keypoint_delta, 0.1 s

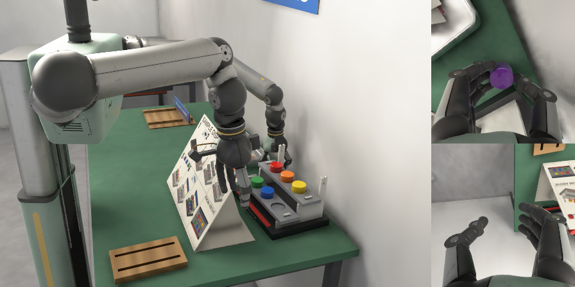R 55 486 772, 13 99 4, -28 0 96, 55, tips 0 -37 145, 23 35 147, 0 36 147, -23 35 146. L 240 766 1392, 7 100 2, 95 -6 -31, 39, tips 0 27 144, 23 -21 145, 0 -31 147, -23 -23 146. Base. Camera 1617, 0 43 90, 100 -1 0

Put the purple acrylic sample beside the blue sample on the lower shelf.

R500500500501500496498500504t500499500i500500500m500499500r500500500 L499488499487501505514499496t500490497i500500500m500514497r500503499 B500500500
